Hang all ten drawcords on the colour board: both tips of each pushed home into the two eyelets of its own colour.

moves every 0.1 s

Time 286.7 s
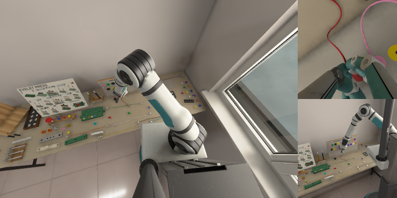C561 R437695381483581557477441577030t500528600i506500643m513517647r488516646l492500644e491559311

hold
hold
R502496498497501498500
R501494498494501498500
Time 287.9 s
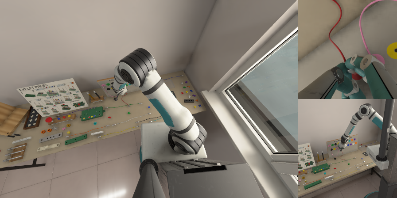C561 R436694383485585551476447581029t500528600i506499644m512516646r488515645l492498644e492558312

R500496505499500500500
R499497505498500500500m499501501r500502502
R499497505500500501500r501504503
R499498505503500501500r501506504
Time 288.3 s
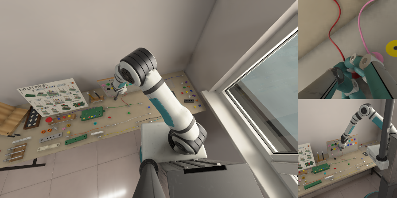C561 R436693384485585550476447582031t500528600i506497644m512517647r487517648l492497644e492558313

Rm498501500r503505503l520505486
Ri482506487m498501499r503502500
Rm498500498r504498497l519506486
hold
Rm503504501r494505499
Rm506507501r491506499
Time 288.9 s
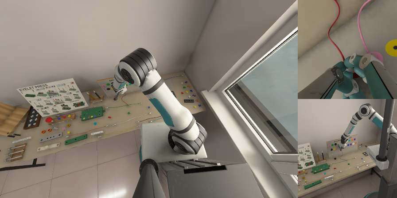C561 R436693384485584552476446581033t500528600i506496644m512518646r487520648l492496644e492558313

Rm507509502r490505499
Rm502503501r495503498
Rm499499500r500502499
R500498504m496497500r505501500
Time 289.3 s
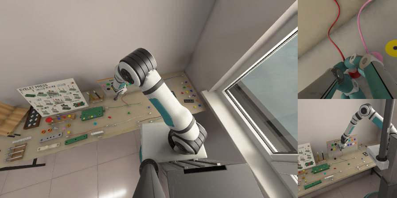C561 R436693384485584552476446581041t500528600i506497644m516522647r480522645l492497644e492558313

hold
Rm499499500r507499502
Rr508498502
Rr507497501
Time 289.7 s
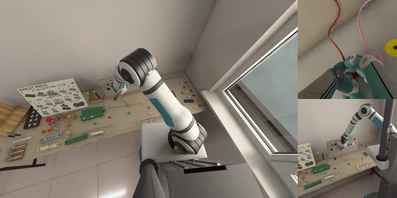C561 R436693384485584552476446581036t500528600i506497644m513520647r487521647l492496644e492558313

Rr502499501
Rr497500499
Rr492501498
Rr496501498
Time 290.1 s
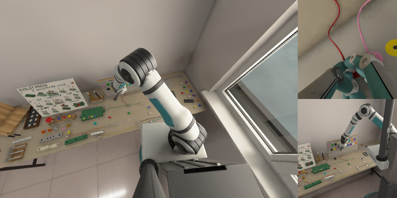C561 R436693384485584552476446581036t500528600i506497644m514520647r486520647l492496644e492558313

R499498506
R499498508
R499497509r502502502
R498498510r503504503
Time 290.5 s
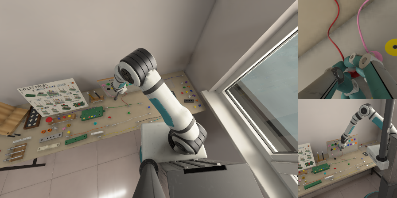C561 R435693385485584552476446581035t500528600i506495644m514519647r484519645l492495644e492559313

R498498511m500503500r504507504
R498499512
R497501512
hold
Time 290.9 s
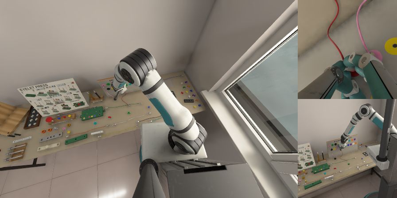C561 R435693386485584552476446581032t500528600i506494644m514517646r485517648l492494644e491559314

R497500512m500506502r500507498
R498499512m501510504r499511499
R498499512m502514505r501513499
Rm503519506r502517500
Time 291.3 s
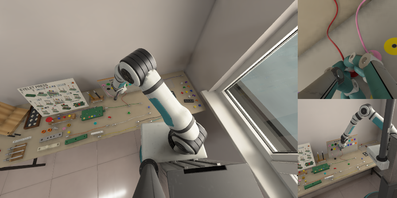C561 R435693386485584552476446581030t500528600i506495644m513516646r485515644l492495644e491559314

Rm504523506r502522503
Rm503524504r500527505
hold
hold
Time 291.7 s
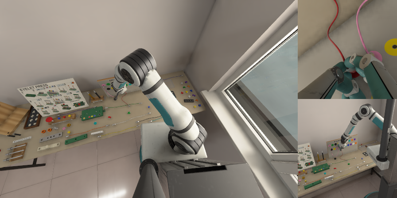C561 R435693386485584552476446580034t500528600i506497644m514519648r486518644l492497644e491559314

Rm501502499r499504504
Rm501502498r500503504
R499498509500500500500m501504499
R502498499501500501500m503511502r499511505
